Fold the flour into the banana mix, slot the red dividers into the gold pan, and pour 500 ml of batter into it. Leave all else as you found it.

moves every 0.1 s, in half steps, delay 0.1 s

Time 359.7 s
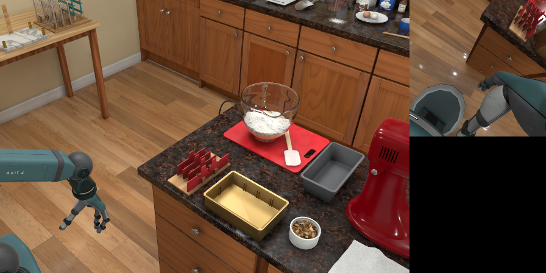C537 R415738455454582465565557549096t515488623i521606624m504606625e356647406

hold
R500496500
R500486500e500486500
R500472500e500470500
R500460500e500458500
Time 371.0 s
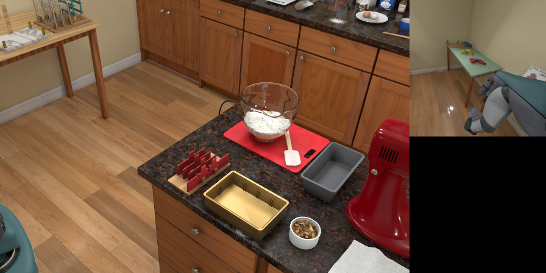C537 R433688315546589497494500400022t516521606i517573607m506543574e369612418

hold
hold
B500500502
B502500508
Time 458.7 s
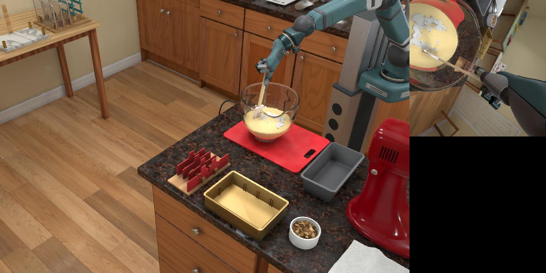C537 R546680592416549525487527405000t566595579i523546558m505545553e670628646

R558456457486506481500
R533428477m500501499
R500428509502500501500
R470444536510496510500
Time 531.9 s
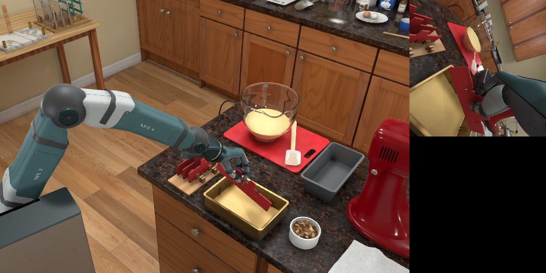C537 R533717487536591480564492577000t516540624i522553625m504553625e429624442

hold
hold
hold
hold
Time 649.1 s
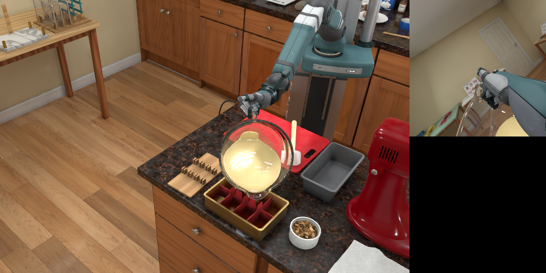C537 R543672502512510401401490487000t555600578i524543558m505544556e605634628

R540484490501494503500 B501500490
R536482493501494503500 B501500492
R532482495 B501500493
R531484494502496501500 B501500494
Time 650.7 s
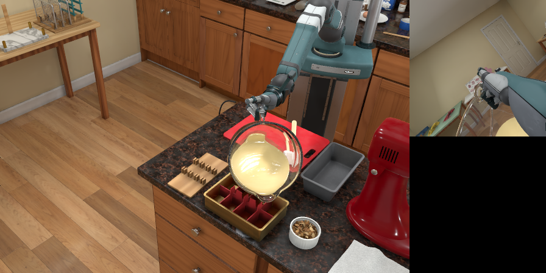C537 R548672500515510402402490484000t555600578i524543558m505544556e606633626

R501486498507500504500
R499486497507500504500
R499484497507500504500
R500482500507500504500
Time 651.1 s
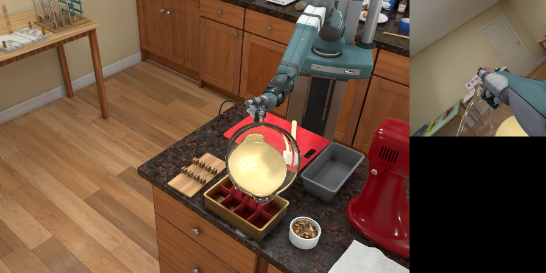C537 R548672498515513402402489484000t555600578i524543558m505544556e606634626

R500484500507500504500
R497484501506500506500
R498486499506500506500
R500484500507500504500
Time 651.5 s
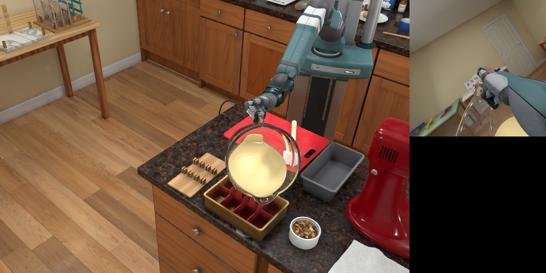C537 R547672497515516402402489483000t555600578i524543558m505544556e606635625

R502482501507500504500
R501482503507500504500
R501484503507500504500
R499482502507500504500
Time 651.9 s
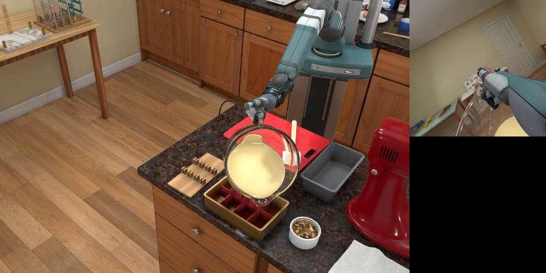C537 R547673495515518403402488483000t555600578i524543558m505544556e606636625

R501482503
R500484504505500503500
R500484504507500504500
R500482504
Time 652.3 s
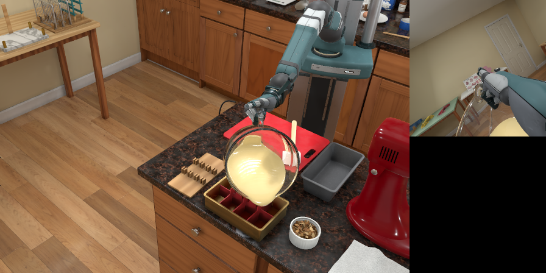C537 R547673494515521403402487482000t555600578i524543558m505544556e605637624

R500484504505500503500
R502484505
R502484505506500501500
R502482505
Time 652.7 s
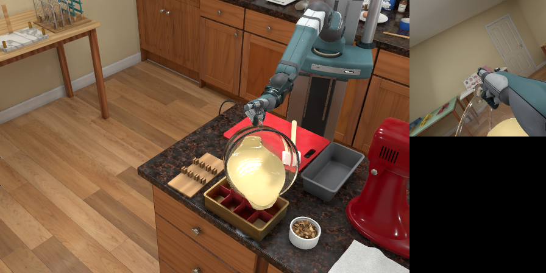C537 R547673493515522404403487482000t555600578i524543558m505544556e605638624

R502482505505500503500
R501484507
hold
hold
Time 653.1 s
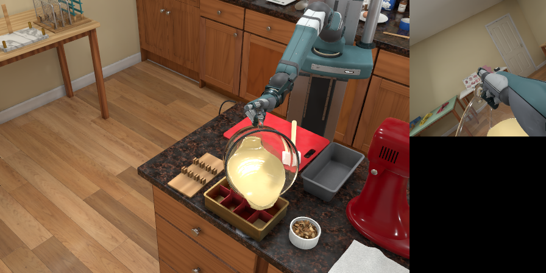C537 R547673493515523404403488481000t555600578i524543558m505544556e605638624

hold
hold
hold
R501480510
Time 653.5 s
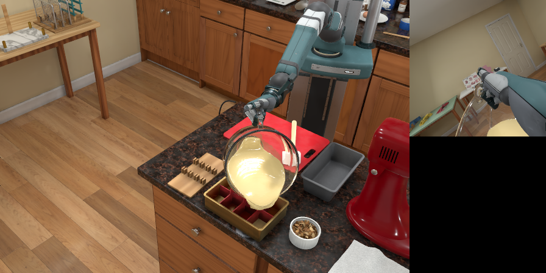C537 R547673493515523404403488481000t555600578i524543558m505544556e605638624

R502478513
R504476514
hold
hold
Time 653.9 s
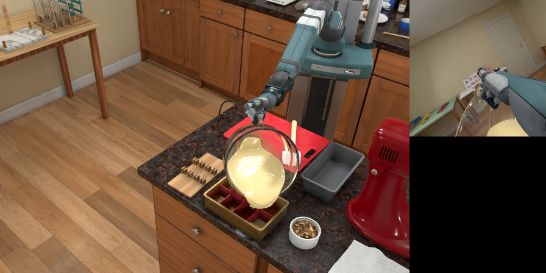C537 R547672494515523404403487482000t555600578i524543558m505544556e605637624

R501486507
hold
hold
hold
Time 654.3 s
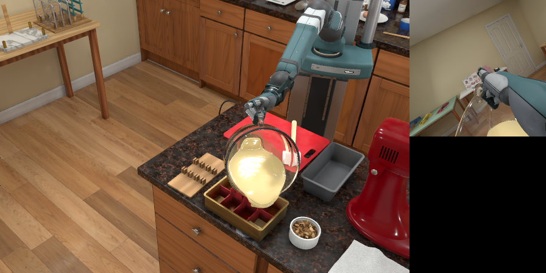C537 R547672494515523404403488482000t555600578i524543558m505544556e606637624

hold
hold
hold
R495484518503502502500
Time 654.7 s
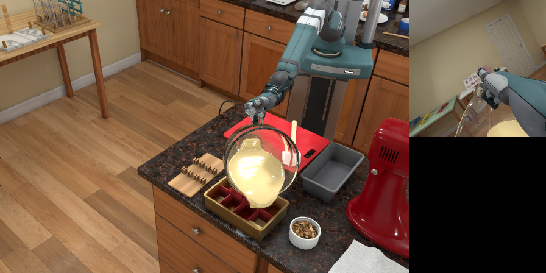C537 R547672494515523404403487482000t555600578i524543558m505544556e606637624

R490486526503502504500
R485486531501504503500
R486484529
R487484527501504503500
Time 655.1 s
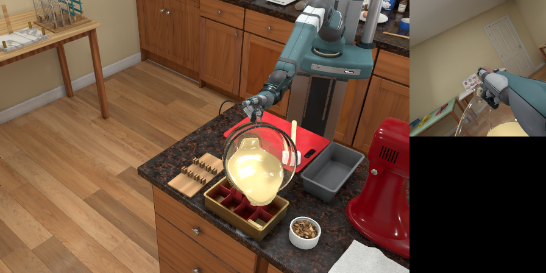C537 R545672497514522403402487483000t555600578i524543557m505544555e605635626

R490486526
R490486526
R491484525503502504500
R491484525501502503500
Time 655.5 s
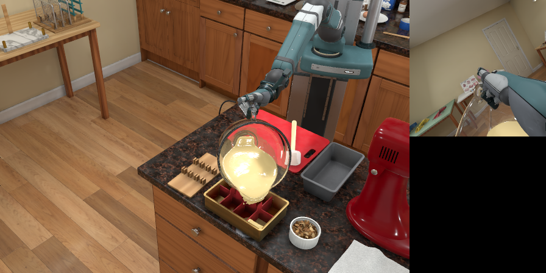C537 R541672502511521403402486486000t555600578i524543557m505544555e604632628

R492486523502502501500
R493486521502502501500
R493484521501502503500
hold
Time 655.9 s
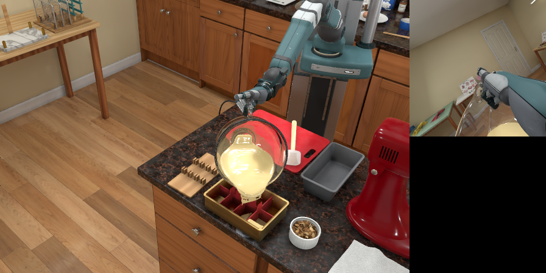C537 R539672504510520402402486487000t555600578i524543557m505544555e604631629

hold
hold
hold
R502486508
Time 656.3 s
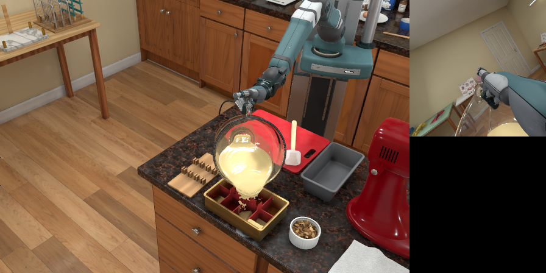C537 R539672506509519402402485488000t555600578i524543557m505544555e604631630

hold
hold
hold
hold
